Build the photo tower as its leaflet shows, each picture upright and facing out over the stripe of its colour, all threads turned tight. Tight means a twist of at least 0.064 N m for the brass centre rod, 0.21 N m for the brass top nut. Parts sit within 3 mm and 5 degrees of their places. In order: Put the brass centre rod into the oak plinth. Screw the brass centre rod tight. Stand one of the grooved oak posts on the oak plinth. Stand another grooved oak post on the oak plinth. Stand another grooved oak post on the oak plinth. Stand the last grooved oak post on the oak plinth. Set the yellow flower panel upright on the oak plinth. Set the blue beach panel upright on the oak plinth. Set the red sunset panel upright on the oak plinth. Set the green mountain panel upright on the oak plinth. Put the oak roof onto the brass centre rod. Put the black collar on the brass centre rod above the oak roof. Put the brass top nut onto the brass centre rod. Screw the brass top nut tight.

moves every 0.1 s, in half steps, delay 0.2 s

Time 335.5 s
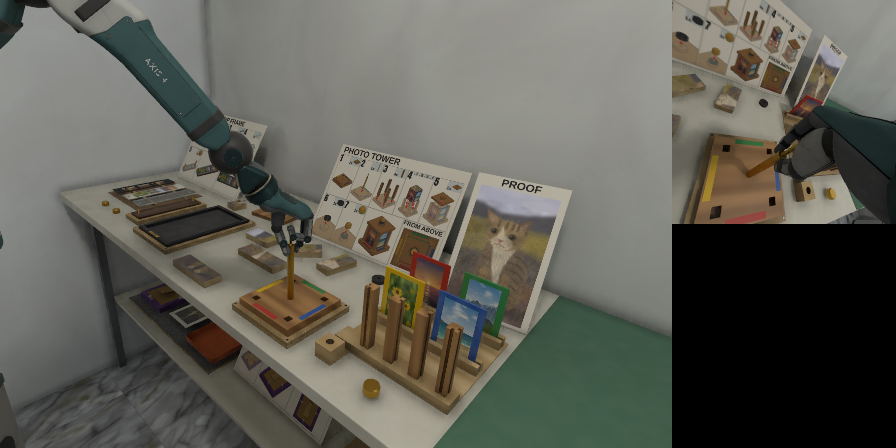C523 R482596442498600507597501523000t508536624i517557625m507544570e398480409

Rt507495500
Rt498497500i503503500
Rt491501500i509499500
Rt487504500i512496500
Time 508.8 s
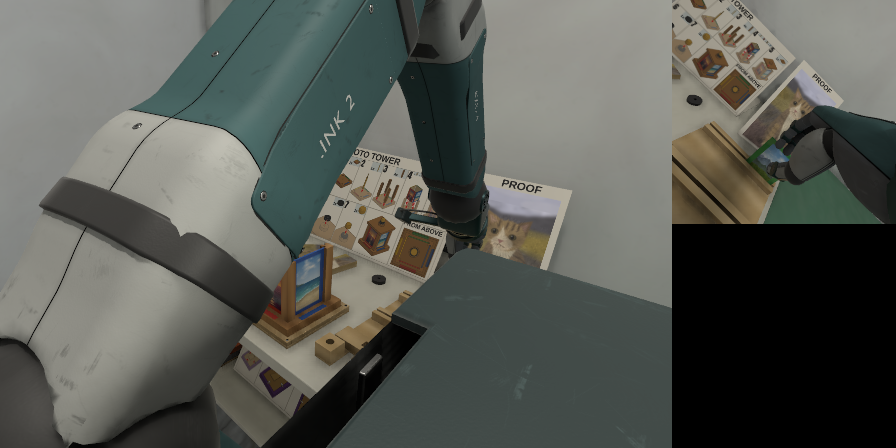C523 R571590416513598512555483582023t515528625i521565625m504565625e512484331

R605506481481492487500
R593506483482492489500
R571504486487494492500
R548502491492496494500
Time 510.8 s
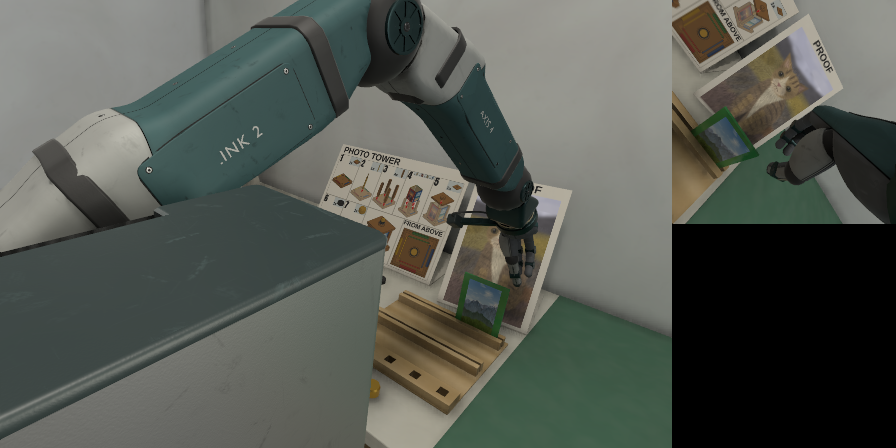C523 R587592419524597492559492580023t515528625i521565625m504565625e500495354

B550498474
B540499480
B529499486
R502500499 B517499492
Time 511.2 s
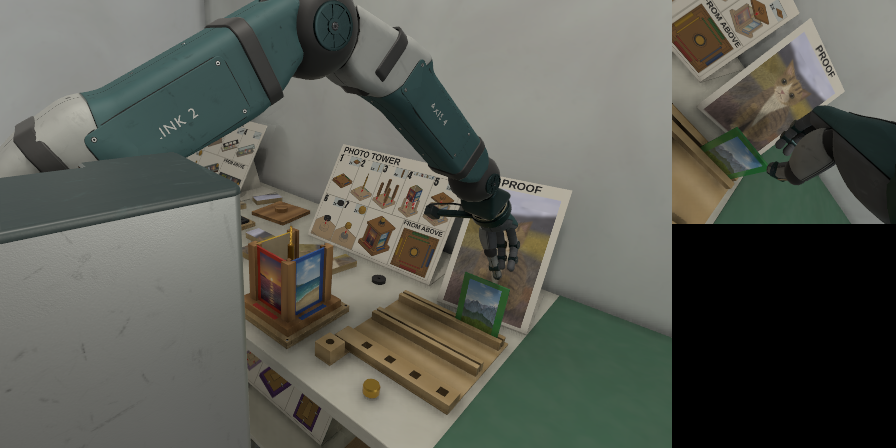C523 R581592424523597489566492574023t515528625i521565625m504565625e490495366

hold
hold
hold
hold
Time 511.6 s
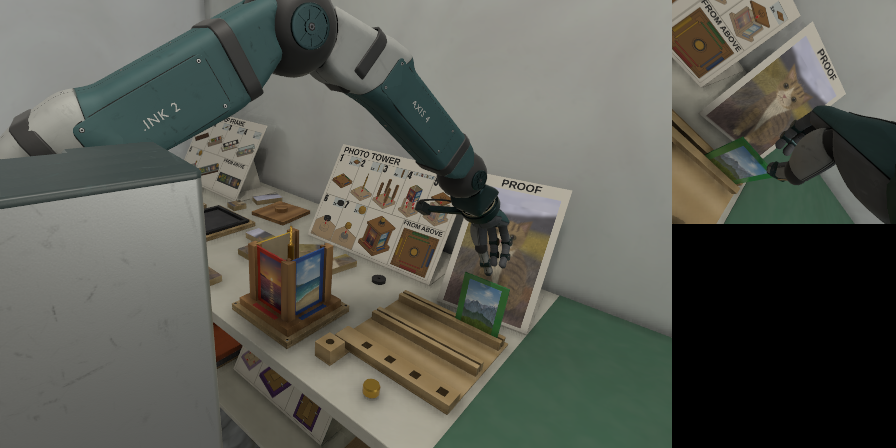C523 R580592426523597489567492574023t515528625i521565625m504565625e488495369

hold
R497516503 B500500500
R495530504500498500500
R494538506
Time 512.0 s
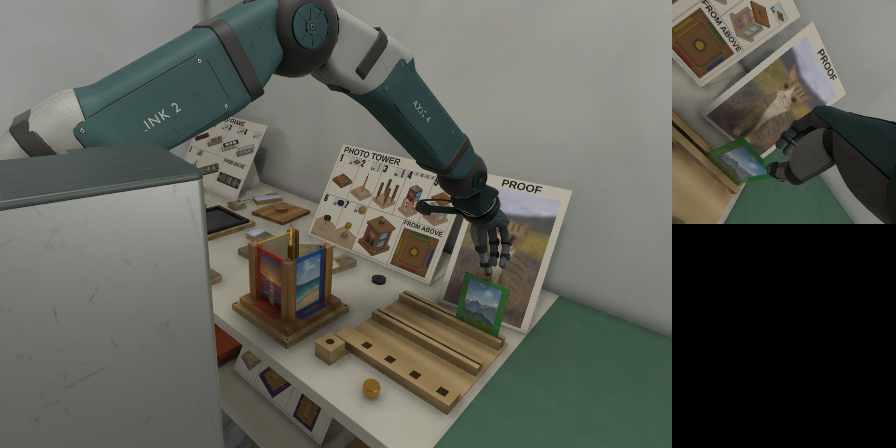C523 R580593426523597489567492574023t515528625i521565625m504565625e488496369

R494538506
R497534503
R498528501
R500516500
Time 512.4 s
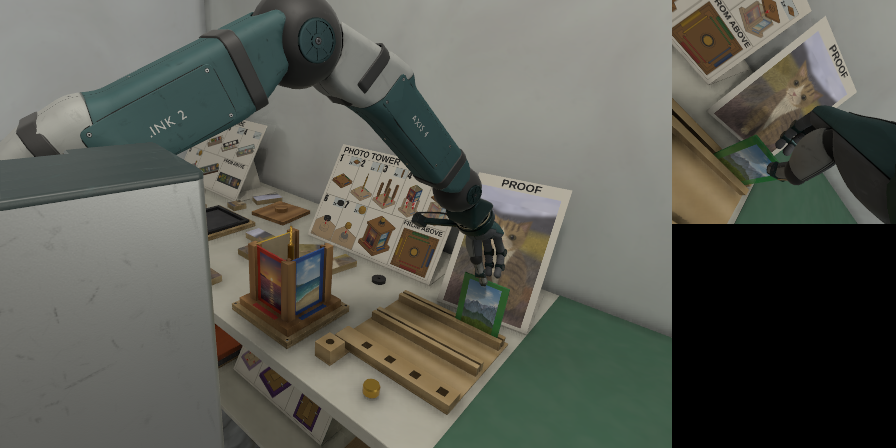C523 R579600427523597490566492574023t515528625i521565625m504565625e489500370

R500506500
hold
Rt500506500i500496500m500495500
hold
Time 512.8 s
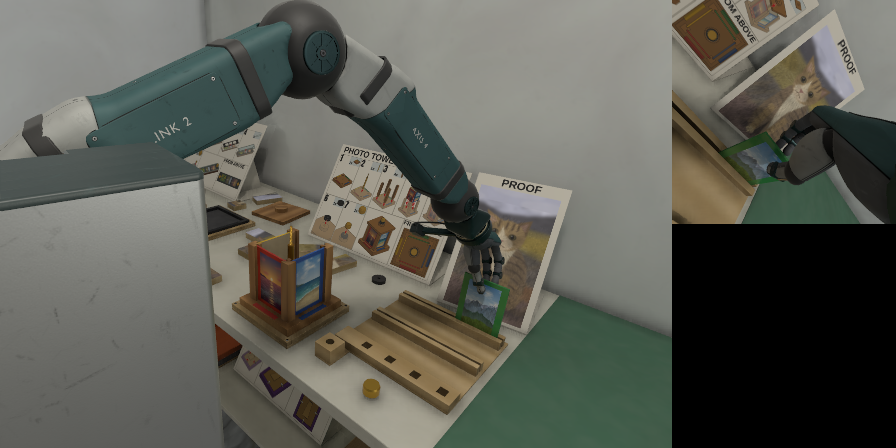C523 R579603427523597490567492574023t515528625i521565625m504565625e490501371

Rt500506500i500496500m500495500
Rt500505500i500496500m500495500
Rt500505500i500496500m500495500
Rt500505500i500496500m500495500
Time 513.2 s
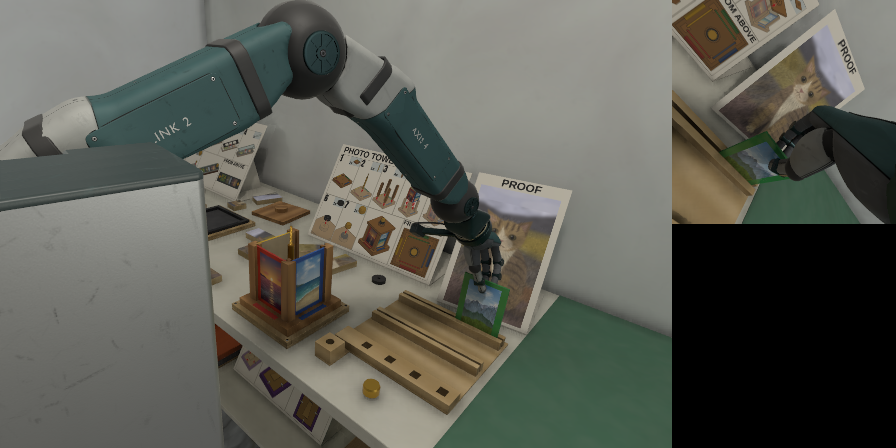C523 R579603427523597490567492574011t515534625i521561625m504559625e490501371

Rt500505500i500495500m500495500
Rt500505500i500495500m500495500
Rt500500499i500495500m500499500
Rt500502499i500496500m501498499
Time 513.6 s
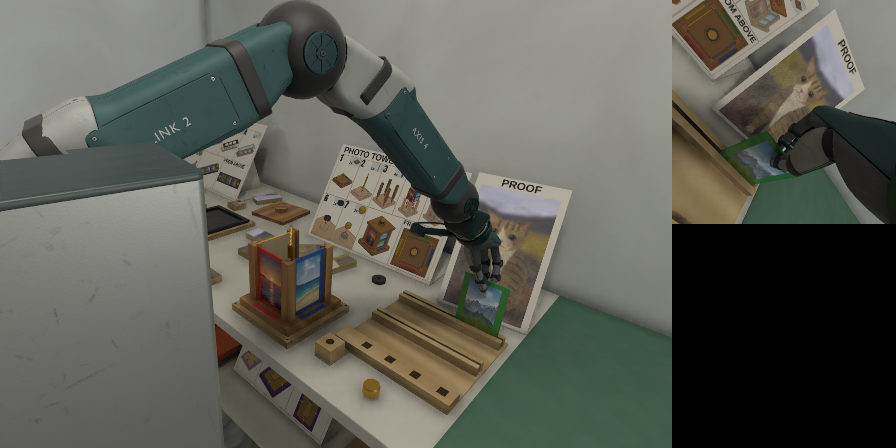C523 R579603427523597490566492574002t515538625i521555626m503554626e490501371

Rt501510497i500497498m501496498
Rt501516495i499494497m501495498
Rt502520493i499492496m500494497
Ri499491496m500493497
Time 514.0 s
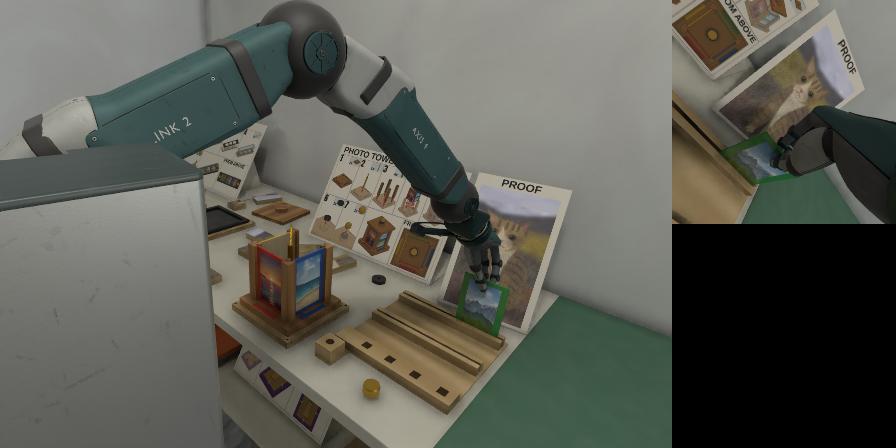C523 R579603427523597490566492574000t515540625i521554625m504554626e490501371

Rt502517494
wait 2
R500480500
R498460501501502502500
R485454500505508509500
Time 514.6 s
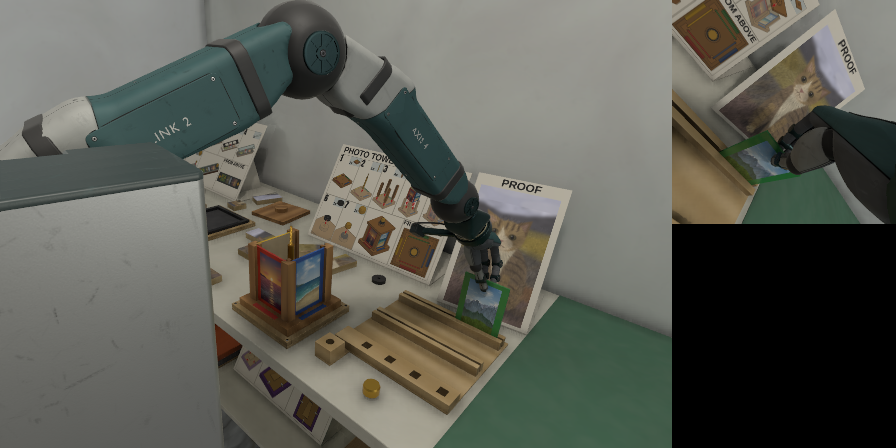C523 R579602427523597489566492574000t515540625i521554625m504554626e490500371

R473460500508518518500
R466470500510522524500
R463478497508524527500
R461480498508526527500
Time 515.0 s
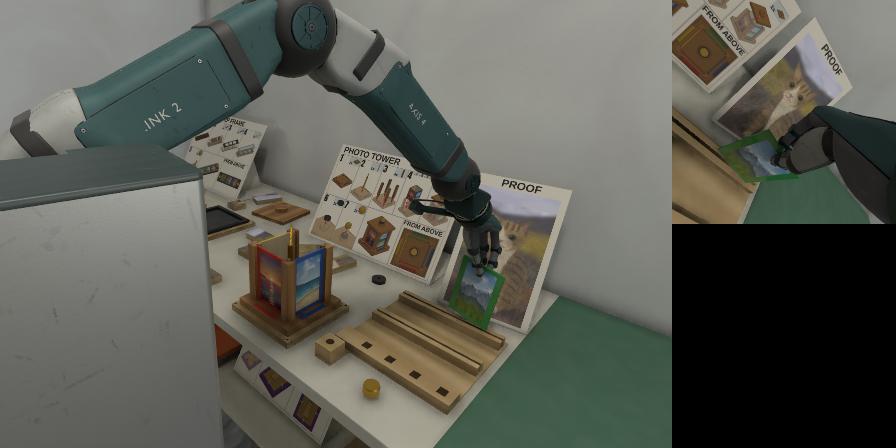C523 R573593427509599493576498565000t516541625i521555625m504554626e486494369

R461478498508528527500
R461482498506528525500
R461482498506528525500
R461482498503528524500
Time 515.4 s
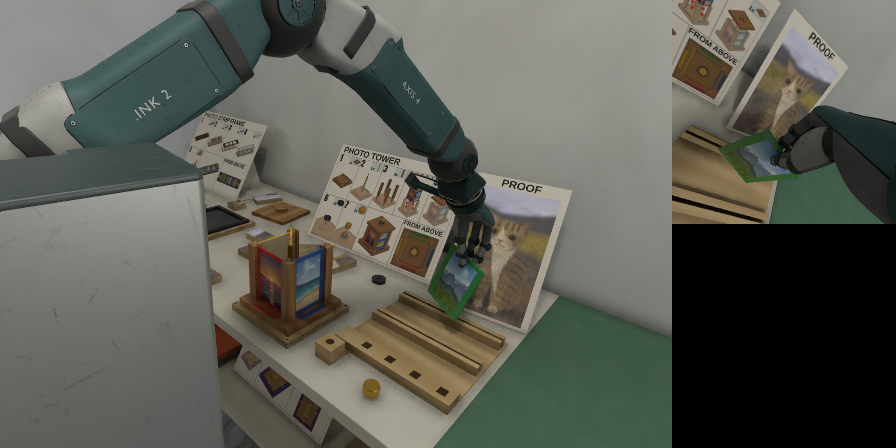C523 R565589426491600498586508551000t516541625i521555625m504554626e483489368

R460480498503528524500
R460482498503528524500
R460480498503530522500
R459482496501530523500
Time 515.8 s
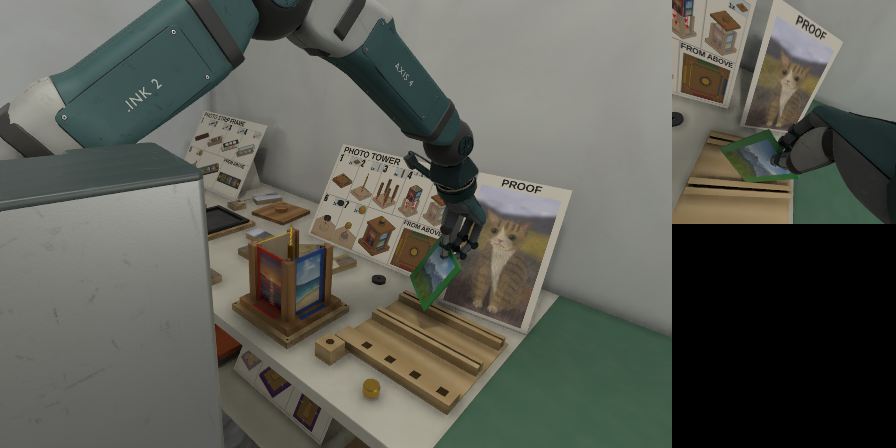C523 R555585426473596506592524530000t516541625i521555625m504554626e480486367

R459480496499530523500
R460482498498530521500
R460482498498532521500
R457482497496532520500
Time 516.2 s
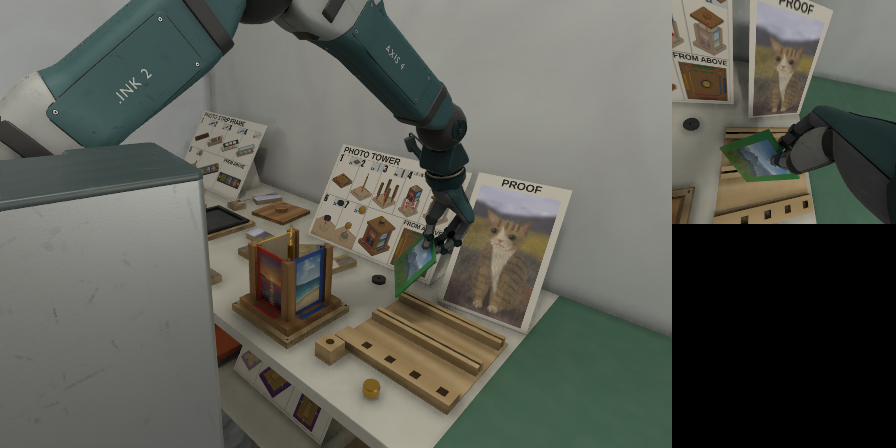C523 R547582425461591512592537512000t516541625i521555625m504553626e477482367

R457480497496530520500
R458480499495530518500
R455482497493532519500
R455482497492532519500
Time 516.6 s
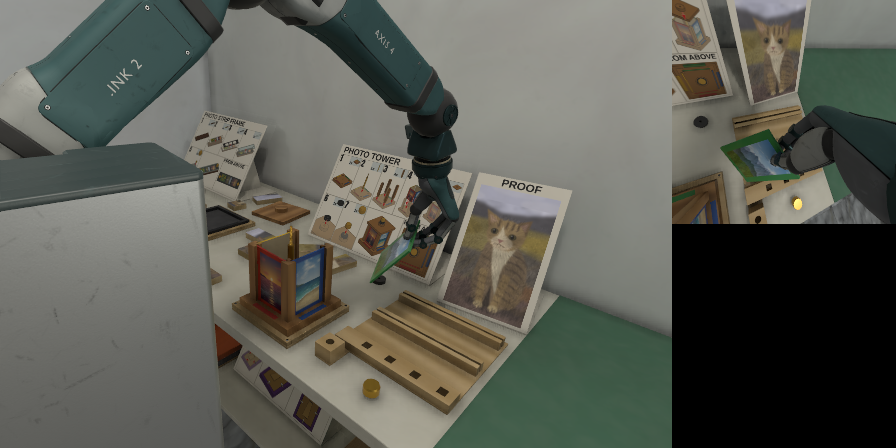C523 R536577425452585521585551487000t516541625i521555625m504553626e473479366

R455480497491532518500
R455480497490532516500t500516494i500490496
R453478498488532516500
R453480498486532517500
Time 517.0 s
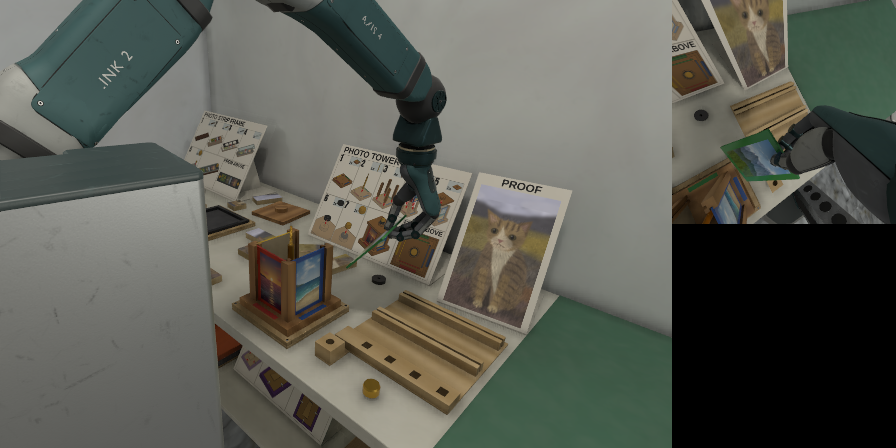C523 R527573424448580528572560465000t516540625i521555625m504553626e470476366

R453480498486532515500
R453480498485530513500
R451478499483530512500
R451478499483530512500
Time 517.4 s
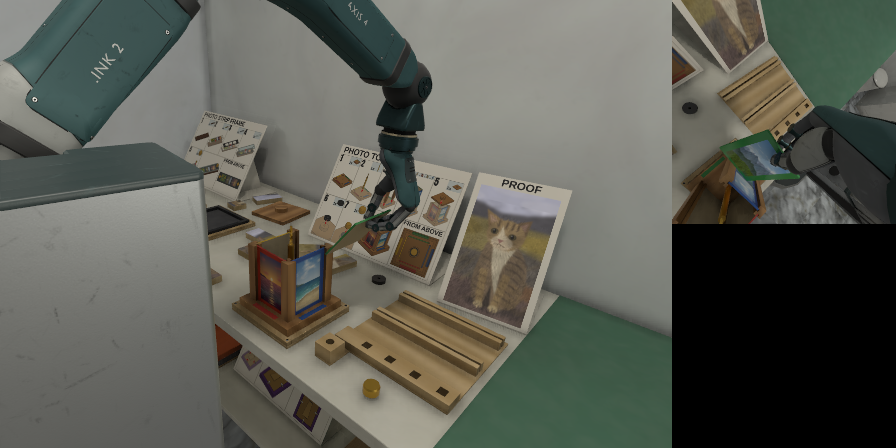C523 R517568424447578532555561443000t516540625i522555625m504553626e466474366

R451478499480530510500
R451478499480530509500
R451478499477530507500
R449476497477528507500
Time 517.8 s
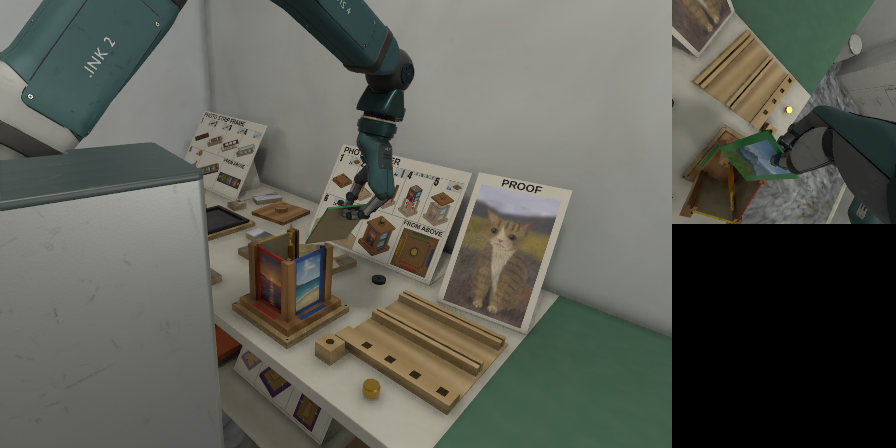C523 R507564424449579533539556427000t516540625i522555625m504553626e462472367

R449476499477526505500
R449476499474526504500
R449476499471526503500
R449476499473524500500
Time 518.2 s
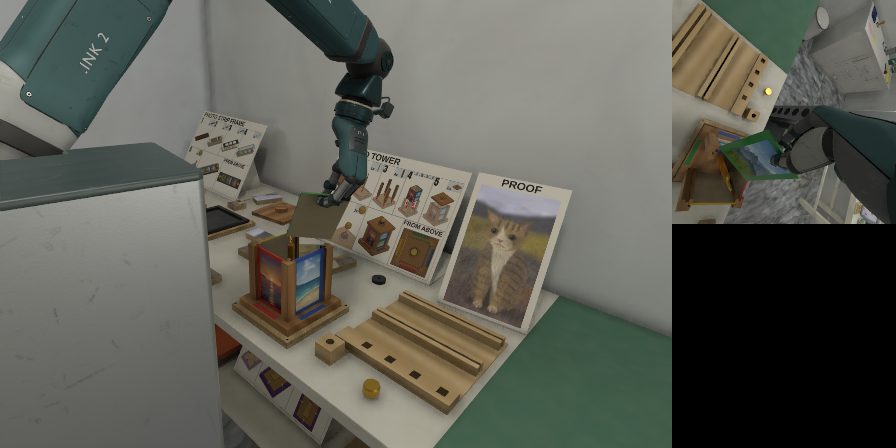C523 R495559423454584528518540410000t516540625i522555625m504553626e458471369

R449478499472524498500
R449478499470522497500
R450476501469522495500
R450476501468520493500
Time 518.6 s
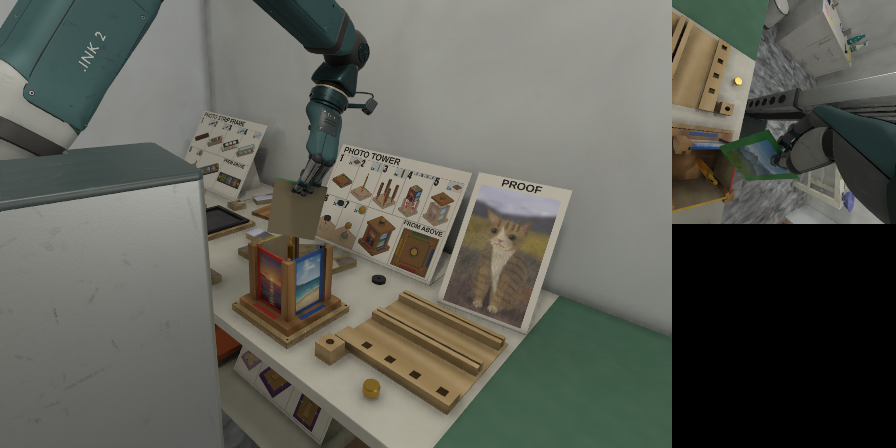C523 R486555423459589519504523403000t516540625i522555625m504553626e454471372

R450476501470518491500
R448478502469516489500
R450478501469514489500
R460482500474512490500
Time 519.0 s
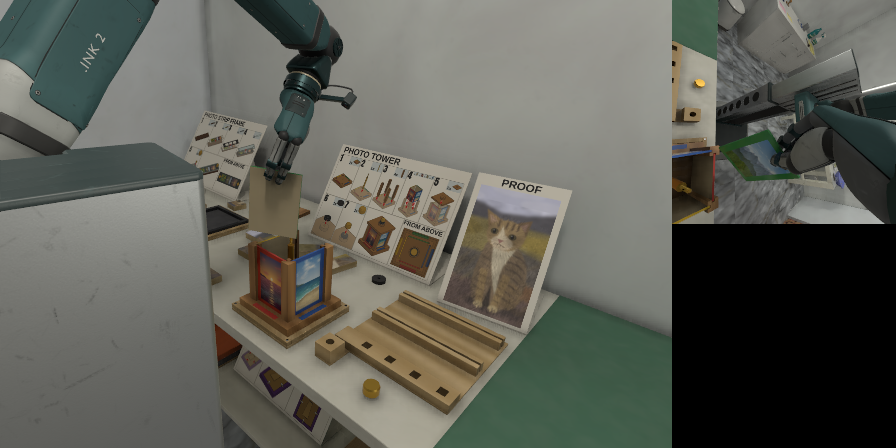C523 R475550423468595504491501400000t516540625i522555625m504553626e450471375

R473486500481508492500
R485494500490504495500
R496498499
hold
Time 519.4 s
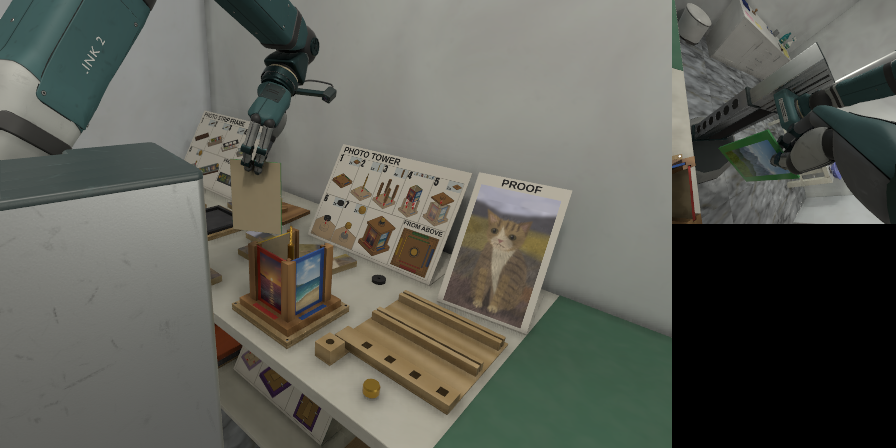C523 R468547423475596492484487402000t516540625i522555625m504554626e447473378

hold
B503500499
B512500496
B524500491
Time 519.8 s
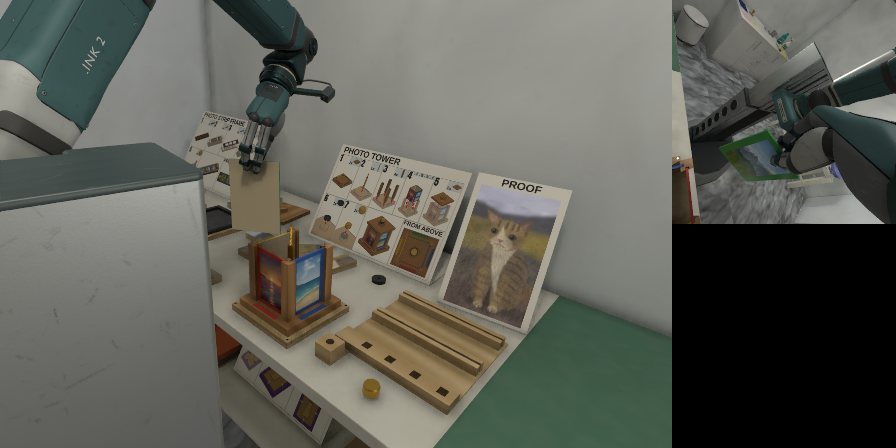C523 R468547423475596492484487402000t516540625i522555625m504554626e447472378

B537500486
B548499481
B557499478
R501500502 B562499477
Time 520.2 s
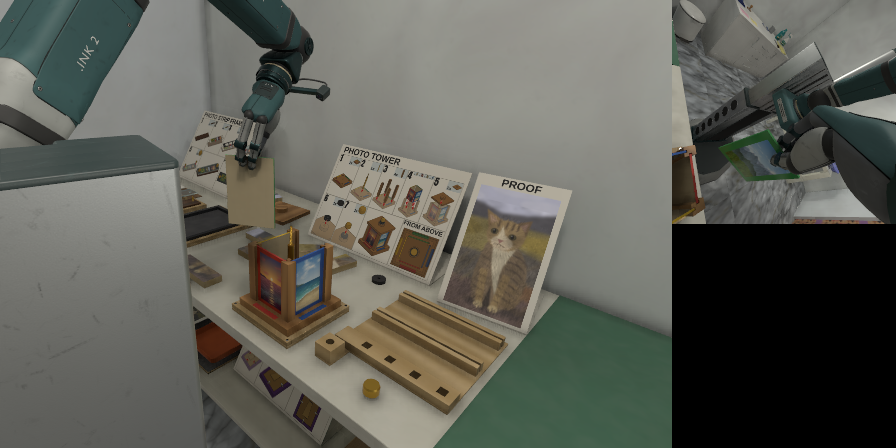C523 R464547432474596493480488403000t516540625i522555625m504554626e440472389

Rt501516494m501493496 B565499476
B565498474
R500500500 B562498476
B556499479
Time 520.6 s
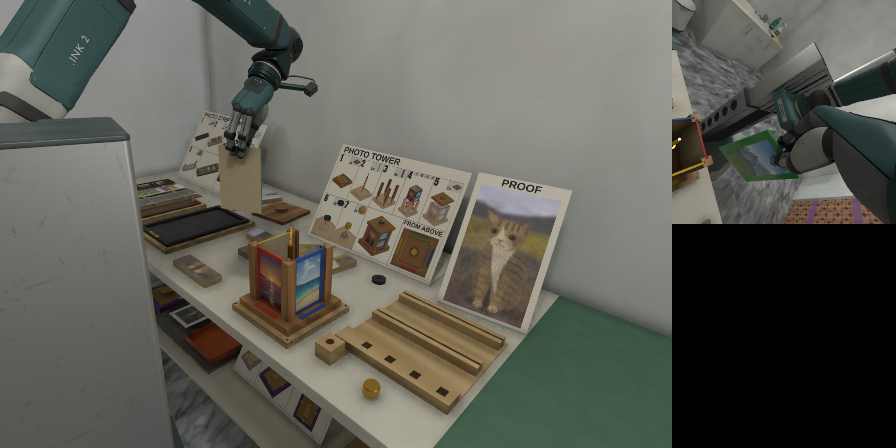C523 R455547454474596495472487405000t516540625i522554625m505553626e429472410

B548499484
B538499486
B526500490
B512500496
